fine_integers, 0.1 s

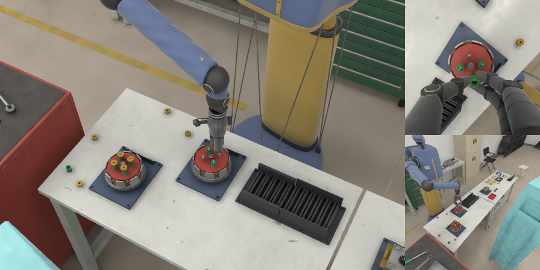R 609 117 149, 0 -1 -100, -73 -69 1, 9, tips 0 -16 176, 15 16 178, -15 15 178. Base. Camera 1534 888 1749, -46 -42 -79, -65 76 -3
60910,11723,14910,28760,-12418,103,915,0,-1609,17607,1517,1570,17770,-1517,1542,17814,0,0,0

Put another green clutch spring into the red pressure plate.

60475,12154,14336,28792,-12424,52,0,0,-837,17327,1517,1048,17595,-1517,954,17549,0,12,4
